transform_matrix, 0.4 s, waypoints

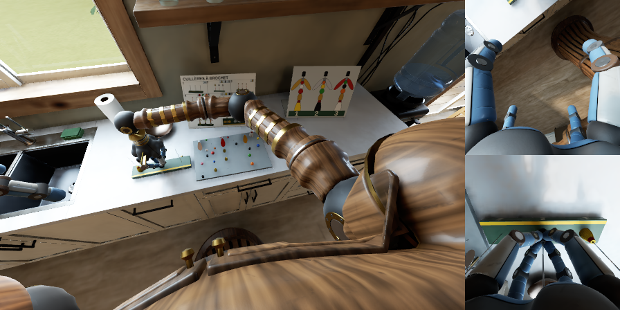R 593 215 62, 0 0 -100, 77 64 0, 9, tips 0 -13 179, 14 0 179, 0 16 179, -15 0 178. L 265 360 484, 0 0 -100, 15 -99 0, 195, tips 0 110 179, 110 0 179, 0 -110 179, -110 0 179. Base. Camera 102 -17 750, 52 -17 -84, -30 -95 0
right matrix: -0.643 0.766 -0.002 0.593 0.766 0.643 -0.001 0.215 0.001 -0.003 -1.000 0.062; gripper: 0.009; thumb: 0.000 -0.013 0.179; index: 0.014 0.000 0.179; middle: 0.000 0.016 0.179; ring: -0.015 0.000 0.178
left matrix: 0.989 0.146 -0.001 0.265 0.146 -0.989 -0.001 0.360 -0.001 0.001 -1.000 0.484; gripper: 0.195; thumb: 0.000 0.110 0.179; index: 0.110 0.000 0.179; middle: 0.000 -0.110 0.179; ring: -0.110 0.000 0.179
base: 0.000 0.000 0.000

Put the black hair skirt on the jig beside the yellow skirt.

right matrix: -0.636 0.771 -0.005 0.593 0.771 0.636 -0.003 0.215 0.001 -0.005 -1.000 0.062; gripper: 0.015; thumb: 0.000 -0.017 0.179; index: 0.018 0.000 0.179; middle: 0.000 0.020 0.179; ring: -0.019 0.000 0.178
left matrix: 0.989 0.146 -0.001 0.265 0.146 -0.989 -0.001 0.360 -0.001 0.001 -1.000 0.485
